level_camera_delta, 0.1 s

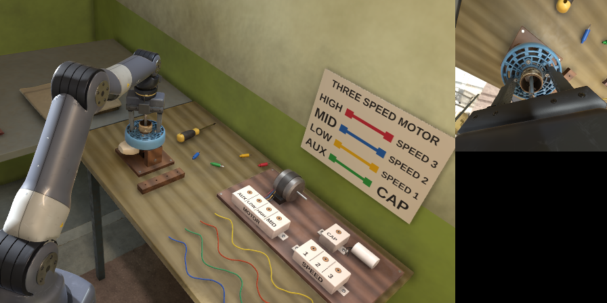R -158 744 1076, 1 100 2, 100 -1 4, 72. Base. Camera 869, 9 60 80, 99 -14 0

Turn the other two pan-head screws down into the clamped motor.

R500500500500535501494
